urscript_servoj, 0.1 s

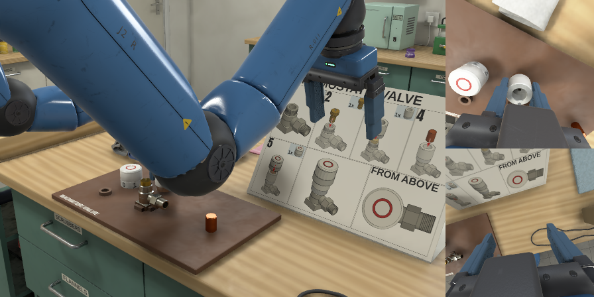R joints -3 33 98 0 -114 3, 635 -184 268, 28 2 -96, 1 -100 -2, 94. L joints 1 24 73 0 -97 20, 582 227 52, 0 0 -100, 36 -93 0, 41. Torso joints 786. Camera -15 -596 503, 64 68 -36, 73 -68 1
servoj([-0.0546, 0.5727, 1.7039, 0.0039, -1.9929, 0.0535]) # right
rq_move(0) # right
servoj([0.0213, 0.4184, 1.2755, -0.0013, -1.6923, 0.3517]) # left
rq_move(144) # left
set_torso([0.786])

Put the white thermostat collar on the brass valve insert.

servoj([-0.0543, 0.5717, 1.7063, 0.0041, -1.9940, 0.0533]) # right
servoj([0.0136, 0.4015, 1.4012, -0.0016, -1.8013, 0.5074]) # left
rq_move(251) # left
